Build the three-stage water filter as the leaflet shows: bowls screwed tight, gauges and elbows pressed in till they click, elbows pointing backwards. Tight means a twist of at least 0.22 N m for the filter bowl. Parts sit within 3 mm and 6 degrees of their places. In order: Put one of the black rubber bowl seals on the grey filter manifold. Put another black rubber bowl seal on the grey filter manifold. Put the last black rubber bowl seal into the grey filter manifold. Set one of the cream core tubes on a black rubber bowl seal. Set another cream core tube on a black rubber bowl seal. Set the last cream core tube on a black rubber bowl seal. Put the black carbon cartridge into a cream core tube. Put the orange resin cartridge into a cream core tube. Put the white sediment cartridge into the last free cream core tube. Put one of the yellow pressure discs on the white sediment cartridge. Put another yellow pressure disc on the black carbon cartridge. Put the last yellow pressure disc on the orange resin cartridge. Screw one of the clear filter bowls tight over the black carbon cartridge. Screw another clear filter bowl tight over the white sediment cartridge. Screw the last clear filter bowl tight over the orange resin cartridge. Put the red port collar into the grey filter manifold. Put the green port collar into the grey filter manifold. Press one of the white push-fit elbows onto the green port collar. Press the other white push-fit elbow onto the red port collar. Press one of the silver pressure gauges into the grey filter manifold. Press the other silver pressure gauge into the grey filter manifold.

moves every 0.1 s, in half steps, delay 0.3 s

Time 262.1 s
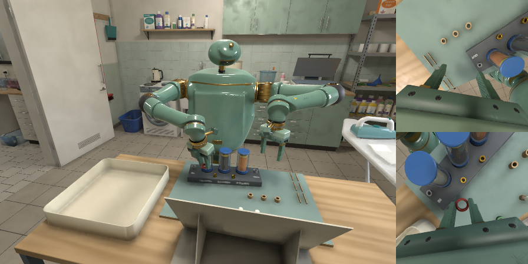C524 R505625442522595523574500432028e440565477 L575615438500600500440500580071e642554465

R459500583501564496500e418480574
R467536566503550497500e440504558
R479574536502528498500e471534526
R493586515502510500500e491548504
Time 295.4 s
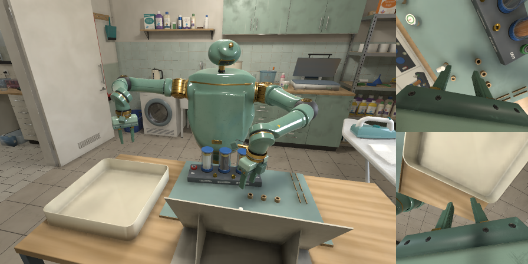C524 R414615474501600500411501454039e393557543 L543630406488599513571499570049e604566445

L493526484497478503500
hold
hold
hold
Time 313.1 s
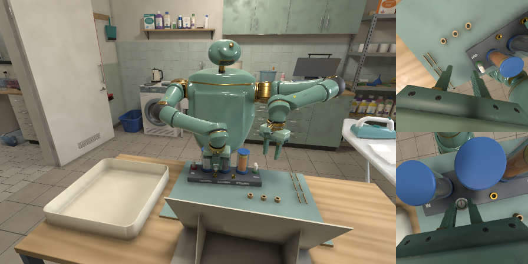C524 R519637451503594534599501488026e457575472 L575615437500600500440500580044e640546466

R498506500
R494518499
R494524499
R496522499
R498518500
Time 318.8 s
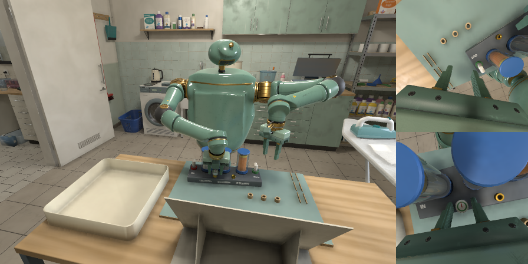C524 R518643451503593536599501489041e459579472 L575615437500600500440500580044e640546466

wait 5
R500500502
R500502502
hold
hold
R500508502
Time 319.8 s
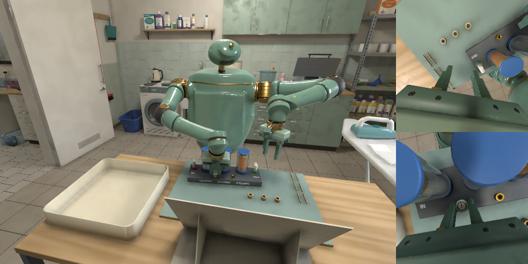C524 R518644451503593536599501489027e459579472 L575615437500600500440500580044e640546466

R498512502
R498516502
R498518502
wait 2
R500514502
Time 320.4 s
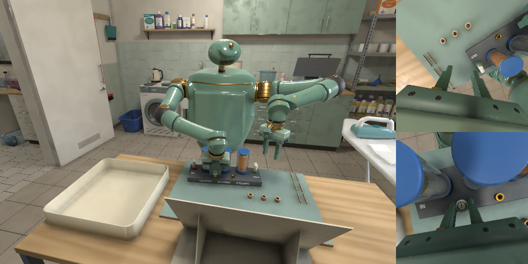C524 R518644451504593536599501488027e459580473 L575615438500600500440500580044e640546466

R500510502
R500508502
R500504502
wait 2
R500502502500500500500
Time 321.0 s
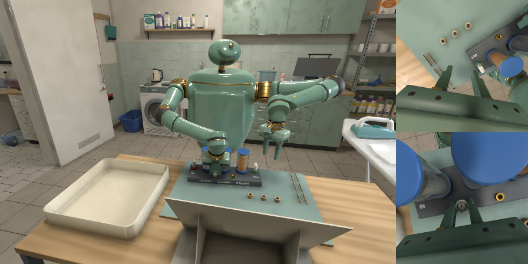C524 R518644451504593536599501489027e459580472 L575615438500600500440500580044e640546466

R500500502
hold
R500498502
hold
hold
R500500502
R500504502
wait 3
R500504502500500500511
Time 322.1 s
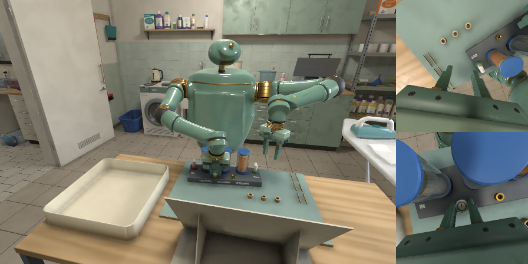C524 R518644451504593536599500489027e459580473 L575615438500600500440500580044e640546466

hold
hold
hold
R500484500
R500458500
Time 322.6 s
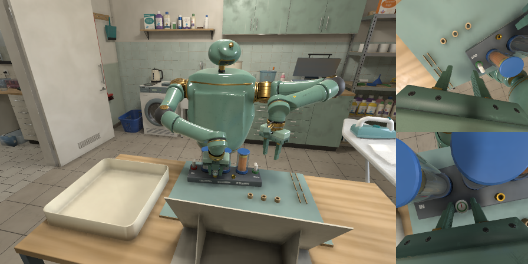C524 R518644451504593536599500489038e459580473 L575615437500600500440500580044e640546466

R500428500
R500406502
R495392503500508500500 L490496498498498500500
R487392505498518500500 L474492490498494502500
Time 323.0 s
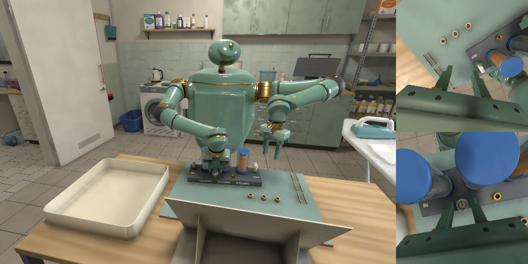C524 R518639450504593536599501489038e458578472 L575615437500600500440500580044e640546466

R465406509496538499500e439426517 L450498476497488505500
R440424513491566502500e404430536 L425516467494482507500
R418450516489588504500e383444554 L411530459492478508500
R408478518488598506500 L405532458490476510500
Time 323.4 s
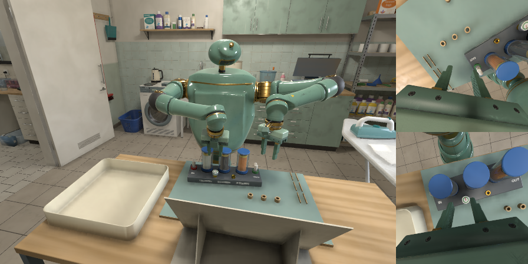C524 R516616451507594533598500479038e454563472 L571614436499600499437500578044e638545464

R404498517490600508500 L407534458490476510500
R403508519494600509500 L409534457490476508500
R401512519495600511500 L409532457490476508500
R399514520497602512500 L407532456488476508500
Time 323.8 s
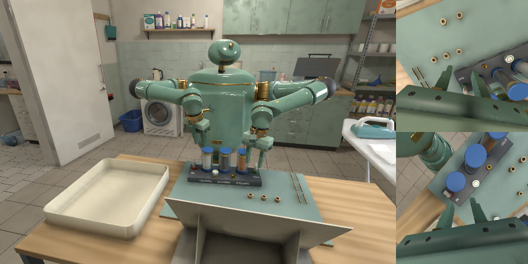C524 R499608454519597516565500424038e431551483 L552621427494600493425500566044e624546455

R399514522501600513500 L407532456488476508500
R400514525503598513500 L410534455488478508500
R400512525505600513500e468478560 L412534455488478508500
R400512527508600512500e475480556 L411532457486478507500
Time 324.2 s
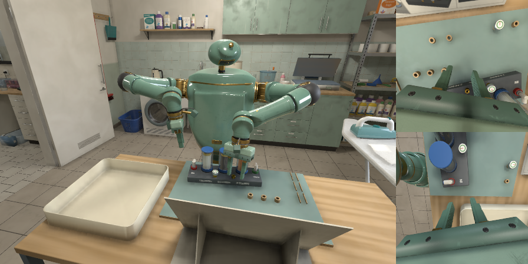C524 R480611458517599501503500400038e413546499 L535627418492599486416501554044e605549447

R408512526510590510500 L409532457487476505500
R426510520508572508500 L412532455487476505500
R452506514507548506500 L419530459488478506500
R480502506503520503500 L438524467489484504500
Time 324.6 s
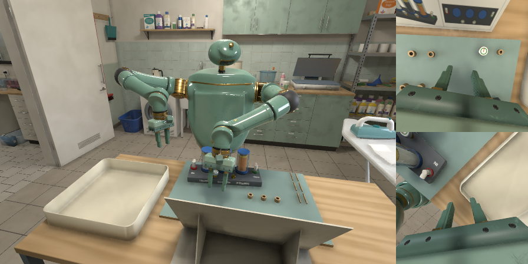C524 R459614463505600496434501425038e405543514 L516635409491597477408500539044e585556445

L462514479491490502500
L484504490
L497500497
R500498500500500500500
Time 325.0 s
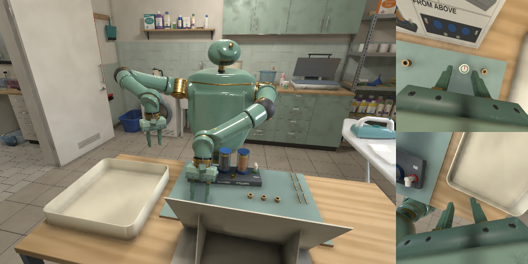C524 R448616466501600500411501454038e402543519 L498642400493594468403501523044e564565448

hold
L500512502e495498503
L500536502e491518504
R502500502 L500548502e490532506
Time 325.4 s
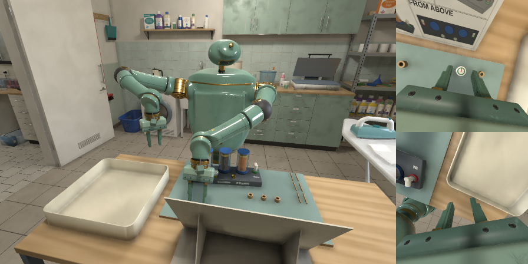C524 R448615466501600500411501454038e402542519 L496642399493594467403500522044e561567449

L502544502
L502528500
L500514502
hold
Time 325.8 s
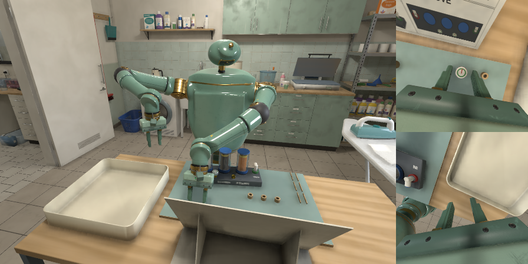C524 R448615466501600500411501454038e402543519 L496650399493594467403500522044e560570450

hold
hold
L502498500500500500474
hold
hold
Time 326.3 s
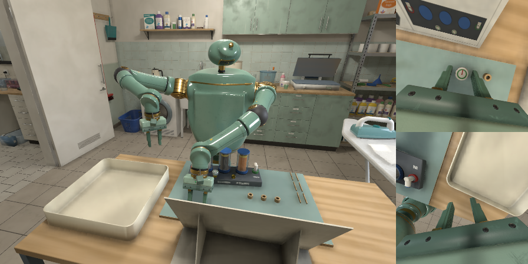C524 R448615466501600500411501454038e402542519 L496653400493594466403500522044e559573450

hold
L500484502
L500460502
L508450510500518500500
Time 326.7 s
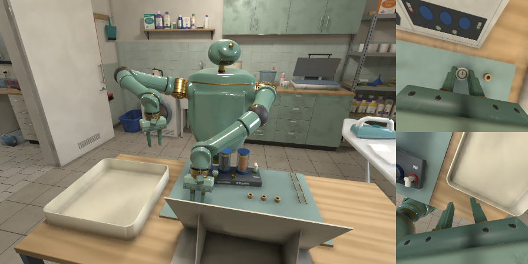C524 R448615466501600500411501454038e402542519 L496653399493594467403500523027e559573450

L522454528500552500500
L534468540502580500500e598468473
L540482548502590500500
L541490552502596500500
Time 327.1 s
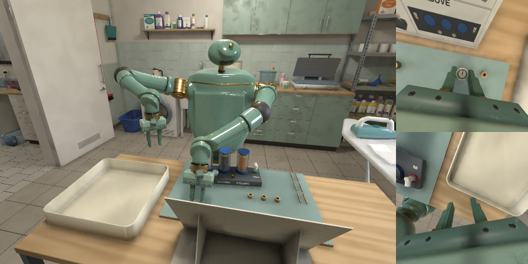C524 R448615466501600500411501454038e402542519 L497646400491594467404501527027e563568449

L541494554502598500500
L543494555502598500500
L545494553500596500500
L547494556500598500500
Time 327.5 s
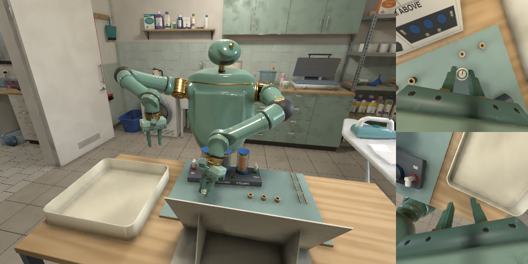C524 R448615466501600500411501454038e402542519 L505641410473594479439501579027e584565444

L549494556500598498500
L549494554502596498500e530512505
L551496555502598498500e521508505
L551494555502598500500e516508504
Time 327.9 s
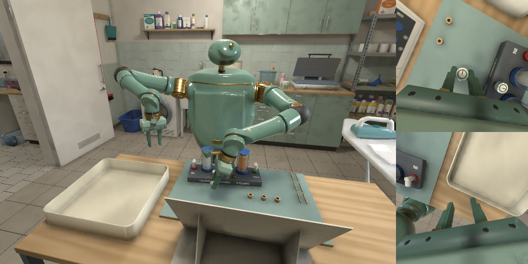C524 R448615466501600500411501454038e402542519 L514640422466594502507501600027e599570445

L556494554500598500500e512506503
L554494551500596498500e506504501
L556494550500598498500e502500500
L550496544502588498500
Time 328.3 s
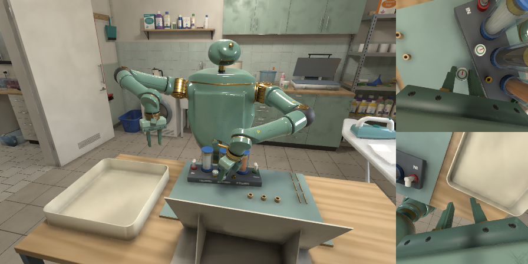C524 R448615466501600500411501454038e402542519 L525639433476594524571501570027e605572446

L540496534502570498500
L526498522500546498500
L512498511
hold
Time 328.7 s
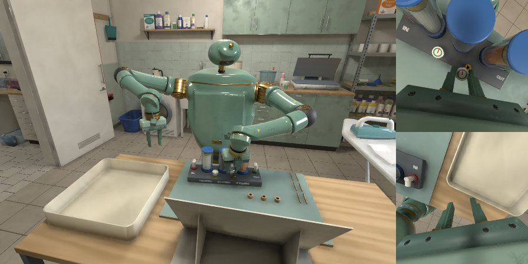C524 R448615466501600500411501454038e402542519 L536637443496594534600501509027e606573446

hold
hold
L498514502
L496528501
L498528502
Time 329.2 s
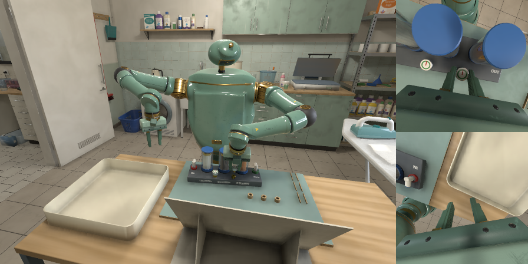C524 R448615466501600500411501454038e402542519 L539637446504594534599500489027e606573446

L500520500
L500520502
L500518502
L500512500
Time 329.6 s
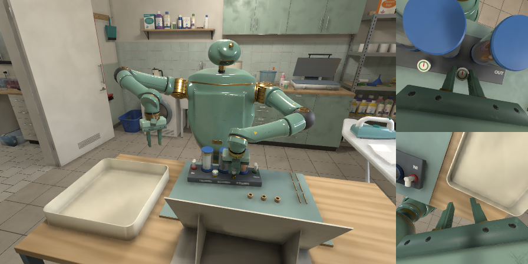C524 R448615466501600500411501454038e402542519 L539641446504594534599500488027e605576446

hold
hold
hold
L500510500
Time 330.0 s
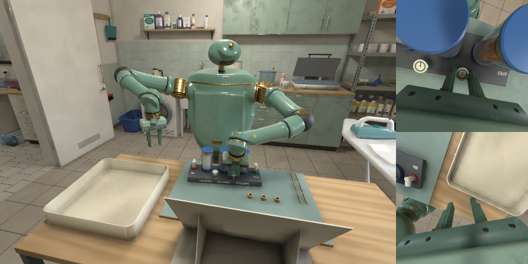C524 R448615466501600500411501454038e402542519 L539644446504594534599500489027e605578447

L502514502
L502516502
L502518502
L500518502
hold
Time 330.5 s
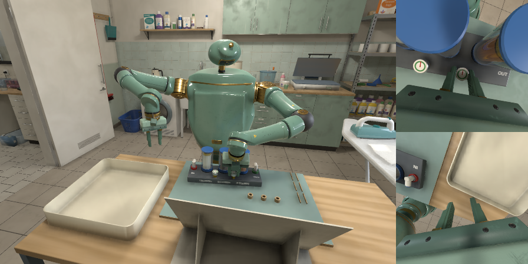C524 R448615466501600500411501454038e402542519 L539645446504594534599500489027e605578447

L500514502
L500510502
L500506502
L500504502
hold
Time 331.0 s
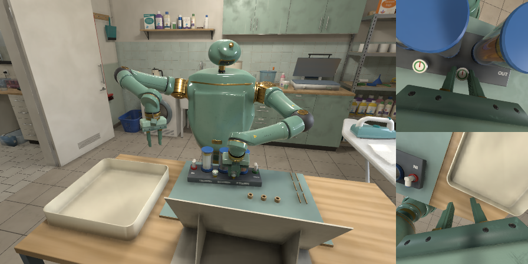C524 R448615466501600500411501454038e402543519 L539645446504594534599500488027e605578447

hold
L500502502
L502500502500502500500
hold
L502498502
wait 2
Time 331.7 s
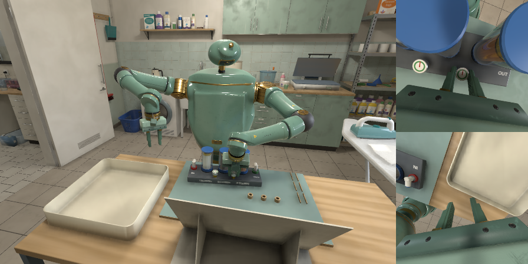C524 R448615466501600500411501454038e402543519 L539645446504594534599500488027e605578447

L500502502
L500504502
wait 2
L502504502500500500511
hold
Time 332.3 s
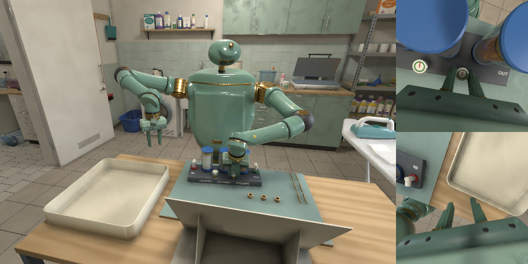C524 R448615466501600500411501454038e402542519 L539645446504594534599500488027e605578447

L500502500
hold
L500494500
L500474502
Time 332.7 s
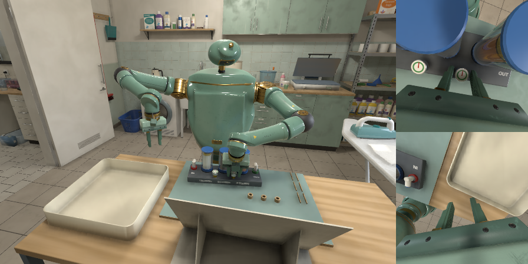C524 R448615466501600500411501454038e402543519 L539646446504594534599500488038e605578447

L502452500
L513428499
L523414497
L543414491
L560422487
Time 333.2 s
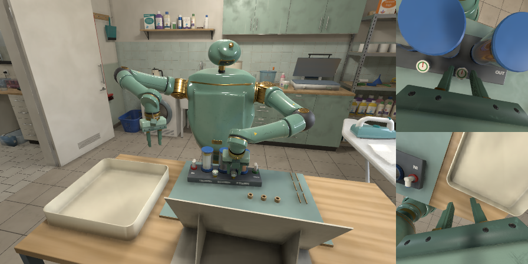C524 R448615466501600500411501454038e402542519 L539640446504594534599500488038e606575446

L571430485
L571434487502500498500
L560444489
L543460491
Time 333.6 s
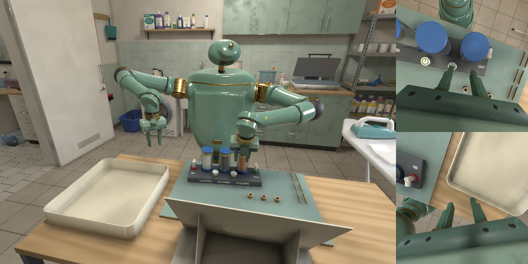C524 R448615466501600500411501454038e402542519 L547622444503594533599501488038e614564448

L524478495
hold
hold
hold
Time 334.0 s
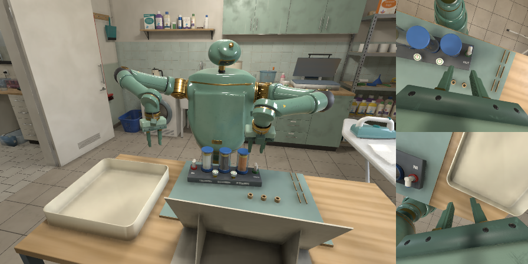C524 R448615466501600500411501454038e402542519 L560611442504594534599501488038e624557452

hold
hold
hold
hold
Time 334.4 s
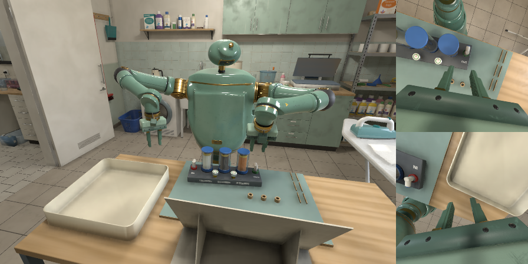C524 R448615466501600500411501454038e402542519 L561610441504594534599500488038e625556453

hold
hold
hold
hold
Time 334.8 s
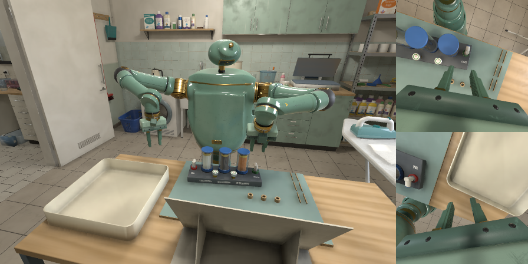C524 R448615466501600500411501454038e402542519 L561610441504594534599500488038e624556453

hold
hold
hold
hold
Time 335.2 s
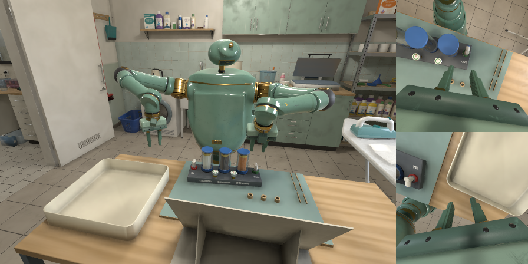C524 R448615466501600500411501454038e402542519 L561610441504594534599500488038e624556453

done
